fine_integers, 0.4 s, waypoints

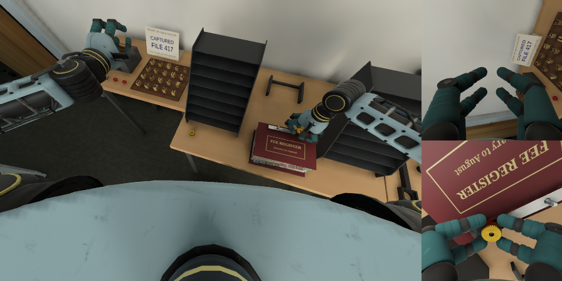R 390 -323 82, 1 0 -100, 64 77 0, 12, tips 19 -14 109, 19 14 109, -19 14 109, -19 -14 109. L 550 301 333, 98 0 -17, -17 0 -98, 13, tips 19 15 131, 19 -15 131, -19 -15 131, -19 15 131. Base. Head 4 67. Camera 111 4 615, 39 2 -92, 6 -100 0
39033,-32338,8174,10584,29506,10,1241,1857,-1419,10938,1857,1442,10896,-1857,1407,10880,-1857,-1391,10906,54975,30104,33289,-13396,13322,-11223,1342,1875,1510,13075,1857,-1452,13054,-1857,-1520,13115,-1857,1486,13101,0,0,0,631,11658

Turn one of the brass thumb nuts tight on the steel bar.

38970,-32263,8151,-5597,30907,-17,1267,1857,-1412,10940,1857,1558,10919,-1857,1400,10889,-1857,-1383,10914,55020,30134,33259,-13413,13283,-11260,1268,1874,1444,13082,1857,-1406,13049,-1857,-1401,13107,-1857,1441,13114,3,50,5,631,11658
